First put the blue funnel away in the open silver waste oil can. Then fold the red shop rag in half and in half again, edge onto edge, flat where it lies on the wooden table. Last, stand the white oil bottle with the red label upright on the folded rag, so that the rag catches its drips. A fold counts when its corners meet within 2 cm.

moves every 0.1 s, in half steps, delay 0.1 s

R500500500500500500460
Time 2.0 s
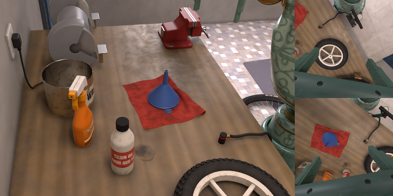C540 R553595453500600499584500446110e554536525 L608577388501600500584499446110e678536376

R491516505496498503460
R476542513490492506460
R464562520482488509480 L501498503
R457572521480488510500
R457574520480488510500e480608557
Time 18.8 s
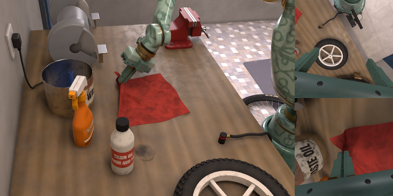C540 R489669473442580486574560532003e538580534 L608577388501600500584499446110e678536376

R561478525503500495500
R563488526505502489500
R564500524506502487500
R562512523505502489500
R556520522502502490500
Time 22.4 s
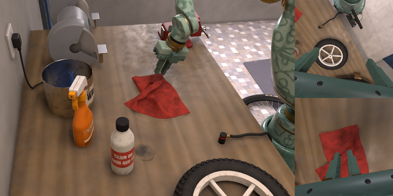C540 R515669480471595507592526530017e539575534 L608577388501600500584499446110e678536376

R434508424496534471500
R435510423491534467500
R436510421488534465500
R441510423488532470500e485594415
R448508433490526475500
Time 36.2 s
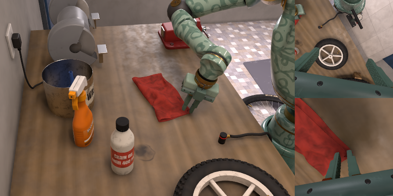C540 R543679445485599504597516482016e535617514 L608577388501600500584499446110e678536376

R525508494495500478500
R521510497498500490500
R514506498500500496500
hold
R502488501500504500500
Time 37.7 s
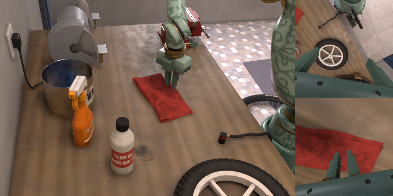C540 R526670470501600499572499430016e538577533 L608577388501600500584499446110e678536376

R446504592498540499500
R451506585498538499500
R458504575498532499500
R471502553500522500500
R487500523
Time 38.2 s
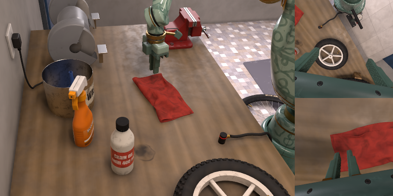C540 R512671493501600497544496410016e543565537 L608577388501600500584499446110e678536376

hold
hold
R501500498500500500500
R502508496500500500526
R504522495
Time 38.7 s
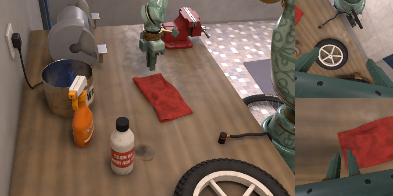C540 R511671494501600497542497409016e543566536 L608577388501600500584499446110e678536376

R505532494
R503536493
R503534495
R501530498
R500520500
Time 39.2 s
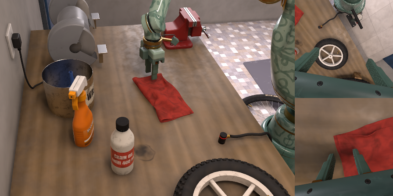C540 R512680493501600497542497410042e540573535 L608577388501600500584499446110e678536376

hold
hold
hold
R500508500500500500494
hold
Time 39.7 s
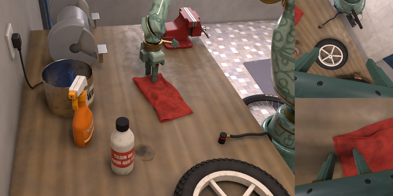C540 R512681493501600497542497409041e540573535 L608577388501600500584500446110e678536376

R501508503501500498494
hold
R500508504502500501494
hold
R500508504503500499494
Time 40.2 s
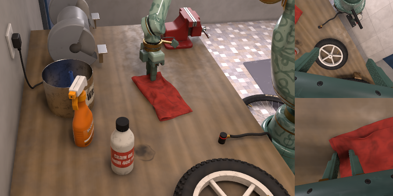C540 R512681492501600496542496409025e540573535 L608577388501600500584500446110e678536376

hold
R500508504502500501494
hold
R500510504502500501496
hold
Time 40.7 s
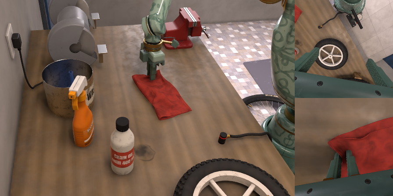C540 R512681492501600496542496409010e540573535 L608577388501600500584500446110e678536376

R500510504501500498497
hold
R500510504503500499497
hold
hold
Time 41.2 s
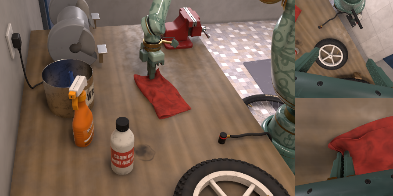C540 R512681492501600497542497409004e540573535 L608577388501600500584500446110e678536376

hold
R504504500517498506500
R505496498533498514504
R505488494542498520500
R504480491544498523500
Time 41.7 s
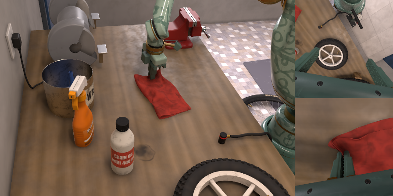C540 R513680492493598517542518411004e538578533 L608577388501600500584499446110e678536376

R505474485544500523500
R508470477541500522500
R513466468535500519500
R517462459529498514500e494590457
R519462451518498509500e491560454
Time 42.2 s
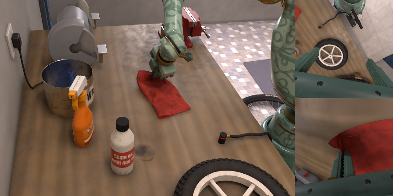C540 R516672485478584549536554424003e535601526 L608577388501600500584499446110e678536376

R520464448508498502500
R527472444501500494500
R531482439494500490500
R531496439494500490500e490512451
R530508441495498491500e490508447
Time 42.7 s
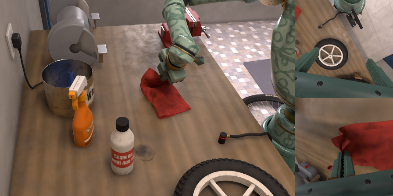C540 R524666469481585549539552424003e532608513 L608577388501600500584499446110e678536376

R526516446497496492500e492508447
R525522452498496495500e494510451
R522522457499494497500e497512454
R520520463501494498500e499514460
R513512477
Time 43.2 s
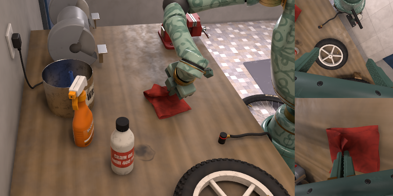C540 R530672456483586548544550426003e531611500 L608577388501600500584499446110e678536376

hold
hold
hold
hold
R500500500
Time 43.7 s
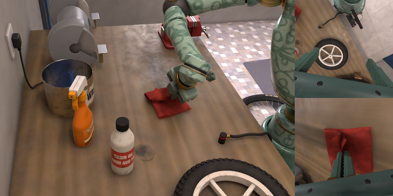C540 R530672455483586548545550426003e531612499 L608577388501600500584499446110e678536376

R501502498
R507508486497502505500
R513514473494504508500
R514520471493506510500e502508472
R511524477496506509500
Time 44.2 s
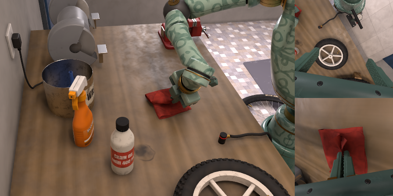C540 R532675450480586546540550423003e531613495 L608577388501600500584499446110e678536376

R506514487497504505500
R504504497
hold
hold
hold
R500500500500500500513
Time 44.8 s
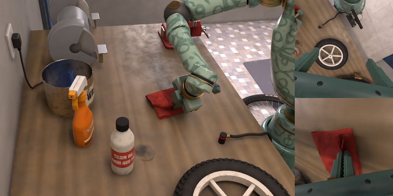C540 R533677448479587545537550422003e531615493 L608577388501600500584499446110e678536376

hold
hold
hold
R502498501496500498500
R503498499484500492500
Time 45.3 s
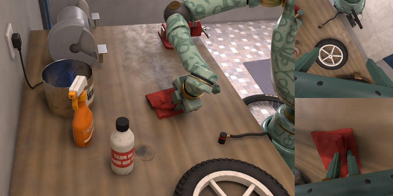C540 R533677448479587545537550422016e531615493 L608577388501600500584499446110e678536376

R504500497467500485500
R506500496459500478500
R507498494456500477500
R512504488458500480500
R520508485467500486500
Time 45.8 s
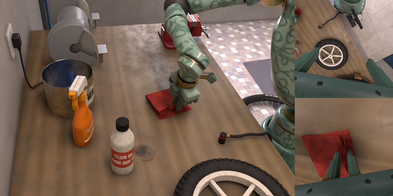C540 R534677447494599514542515411016e533611512 L608577388501600500584499446110e678536376

R527508489478500490500
R533506496489500495500
R534504503496500498500
R531498508
R523476508499500502500
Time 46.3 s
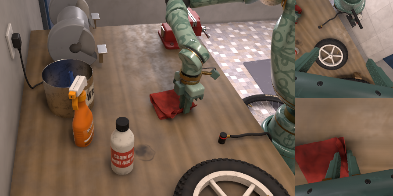C540 R542679445500600500543500410016e533610516 L608577388501600500584499446110e678536376

R513454506497500505500
R503442504492500516500
R496442505487500527500
R494464504491500520500
R497488501
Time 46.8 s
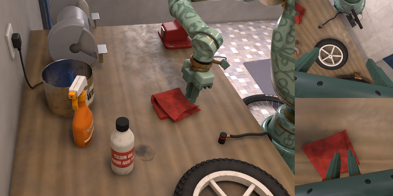C540 R544667447485599493543500410016e533603520 L608577388501600500584499446110e678536376

hold
R501500498500500500500
R502500501
hold
R500502500501498498540
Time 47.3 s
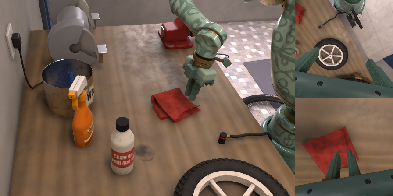C540 R544666447484598493543500410016e533603520 L608577388501600500584499446110e678536376

R495518496512488493540
R490536493522478486536
R490546493522478486500
R491548496518484491500
R496542498511492496500
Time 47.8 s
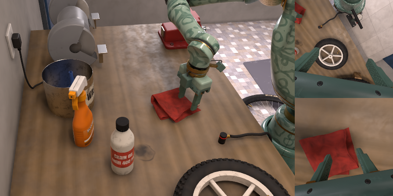C540 R542675445494600505556508417058e533611512 L608577388501600500584499446110e678536376

R500534500
R502520501
hold
hold
R500500500
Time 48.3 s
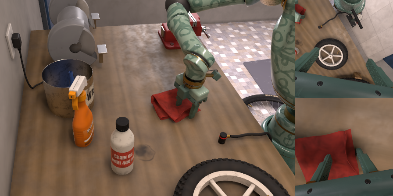C540 R541681445495600508558510419058e533614511 L608577388501600500584499446110e678536376

R500498500
R500496500
hold
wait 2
R502500501500500500494
hold
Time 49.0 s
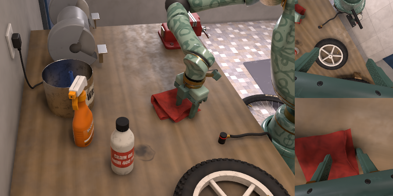C540 R541680445494600508558510419052e533614511 L608577388501600500584499446110e678536376

R502498501500500500494
hold
R499500502500500500494
hold
R500500500500500500494
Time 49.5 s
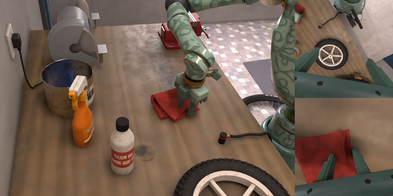C540 R541680445495600508558510419040e533614511 L608577388501600500584499446110e678536376

hold
R502498501500500500494
hold
R500498500500500500494
R500500500
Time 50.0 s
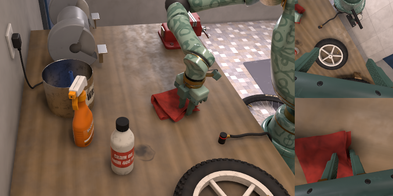C540 R541680445495600508558510419022e533613511 L608577388501600500584499446110e678536376

R500500500500500500494
hold
R502500501500500500494
hold
R500500500500500500497
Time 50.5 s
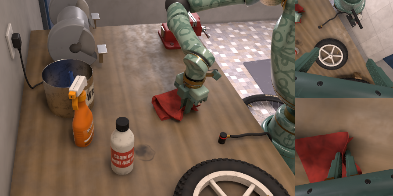C540 R541680445495600508558510419010e533613511 L608577388501600500584499446110e678536376

hold
R500502500500500500497
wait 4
R502502501500500500504
hold
hold
hold
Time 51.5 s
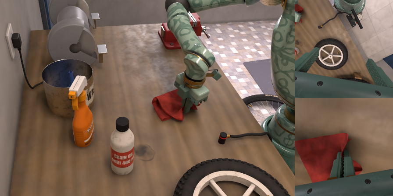C540 R541680445494599508558510419003e533614511 L608577388501600500584499446110e678536376

hold
R497486507510502507500
R490468511522504515500
R482456516525506516500
R475454521523508513500
R469456527521510508500
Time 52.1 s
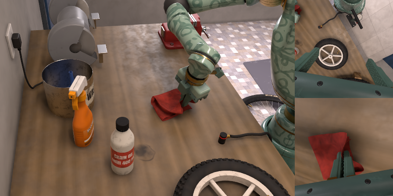C540 R538672449485596525552529420003e531611506 L608577388501600500584499446110e678536376

R467462533518510504500
R467472537513510502500
R466480539507512499500
R466484539504510497500
R469488536504508497500
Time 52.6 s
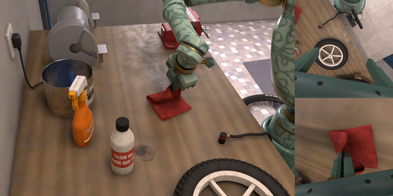C540 R528665459488593536544537418003e530604511 L608577388501600500584499446110e678536376

R481494522503506499500
R495498506
hold
hold
hold
R509508482508498506500
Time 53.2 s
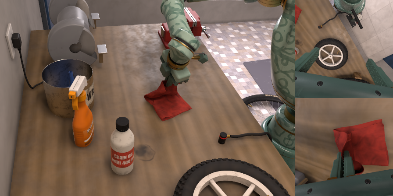C540 R526664461490592537542538418003e530602513 L608577388501600500584499446110e678536376

R516518466514496513500
R519526460513494515500
R519530465507496512500
R517532473503498508500
R514532480500498504500
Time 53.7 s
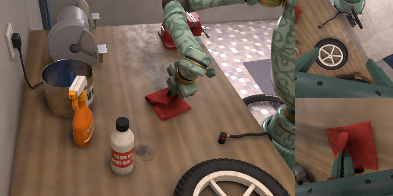C540 R530670453479587545541549423003e530610498 L608577388501600500584499446110e678536376

R510532483498498504500
R507528486e510528487
R503516493499500502500
R503504499
hold
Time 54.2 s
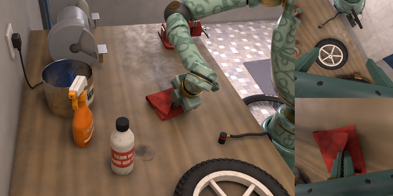C540 R532677449477587544540550423003e532616495 L608577388501600500584499446110e678536376

hold
R504500500
R509500500
hold
hold
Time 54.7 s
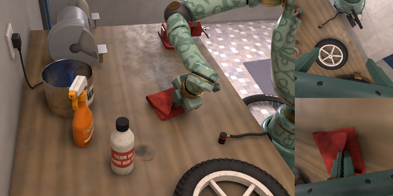C540 R533677449477587544540550423003e532616494 L608577388501600500584499446110e678536376

hold
R501498503500500500517
hold
hold
R500500500
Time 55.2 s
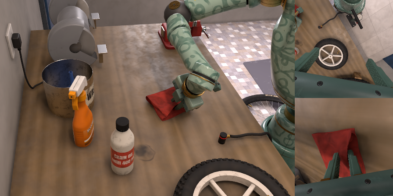C540 R533677449477587544540550423020e532615495 L608577388501600500584499446110e678536376

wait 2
R504488495
R509470486498500499500
R513460482492500498500
R518456482485500495500e489468508
R522464491473500492500
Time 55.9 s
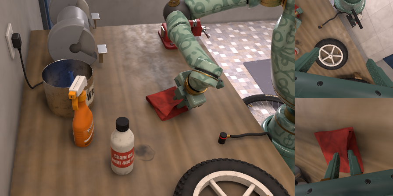C540 R535671446478589540541546421020e530610494 L608577388501600500584499446110e678536376

R524476500458498491500
R524484505453498491500
R522484506455496492500
R516488503465496494500
R509494500
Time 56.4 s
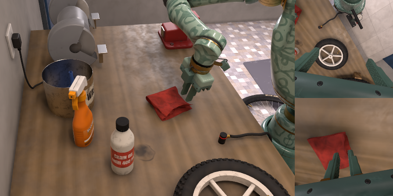C540 R541665446484599504545511411020e531604515 L608577388501600500584499446110e678536376

hold
hold
hold
hold
R485516513501500485480
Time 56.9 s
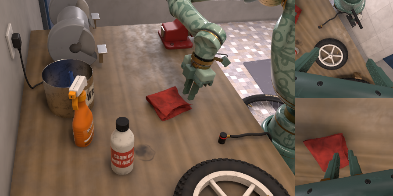C540 R542664446484599500545507411020e532604515 L608577388501600500584499446110e678536376

R472534522501498474500
R476542517500500478500
R488542507499500488500
R497538501500500496500
R504532495
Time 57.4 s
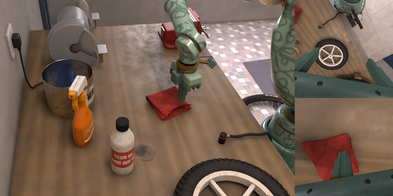C540 R537674449500600500547500411000e533603519 L608577388501600500584499446110e678536376

R505528494
R504524495
R504514497
R503500499
R500482500
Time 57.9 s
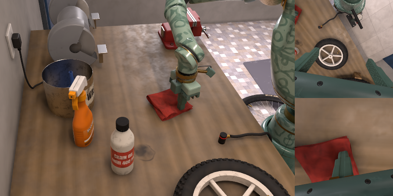C540 R538680448500600500546500411000e533606518 L608577388501600500584499446110e678536376

R500464500
R505454498497500505500
R513450495497500512500
R517454492496500518500
R518462491495500520500
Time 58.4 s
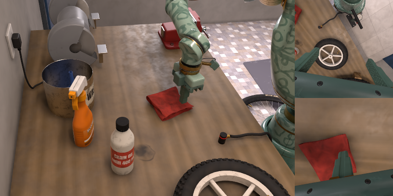C540 R540670447494600498546501411000e532603519 L608577388501600500584499446110e678536376

R514478493497500512500
hold
hold
hold
R481494475494496513540
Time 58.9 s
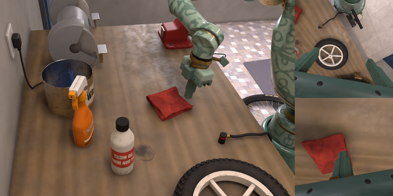C540 R542666446486599496546503411000e532603518 L608577388501600500584499446110e678536376

R458488449486492524540
R446486432479490530540
R439484423477488535540
R436480421474486536540
R437478419472484535522
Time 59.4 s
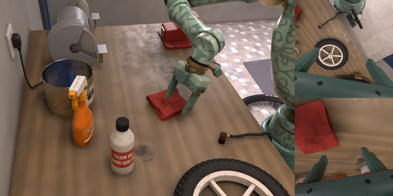C540 R527662428461589476554502416090e532609511 L608577388501600500584499446110e678536376

R437478417472484535500
R437476417471486537500
R439476418469486536500
R442476422469486532500
R450478432473486529500
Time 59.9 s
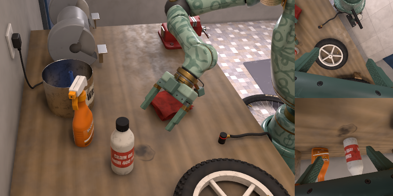C540 R509656406441563450565500424101e533616505 L608577388501600500584499446110e678536376

R461482446477488525500
R479490470487492514500
R494496490
hold
hold
